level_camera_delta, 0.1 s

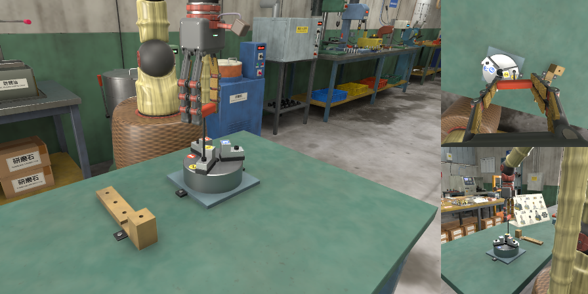R -33 177 585, -1 100 -1, -48 -1 -88, 79. Camera 388, 1 41 91, 100 -2 0

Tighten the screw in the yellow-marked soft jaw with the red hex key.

R500495500500493500491
